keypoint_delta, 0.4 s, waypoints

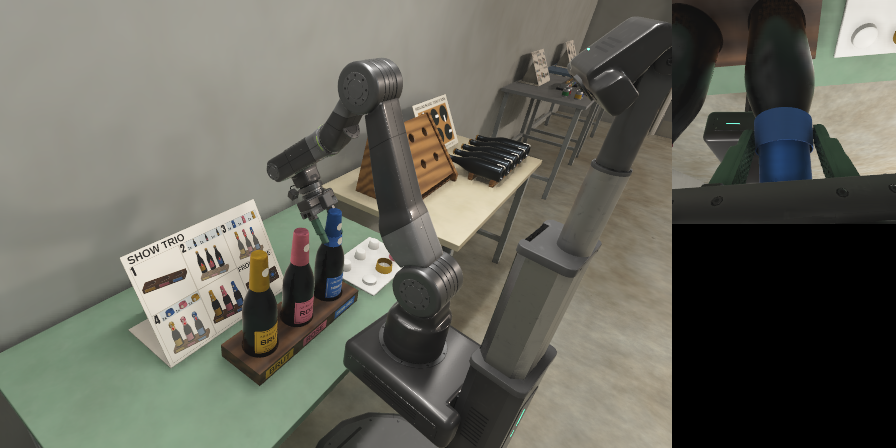R 46 642 995, 48 81 -35, 59 0 80, 57. Base. Camera 1609, 5 52 85, 100 -9 0

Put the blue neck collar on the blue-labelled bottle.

R499510500490500485512500516 B500500500
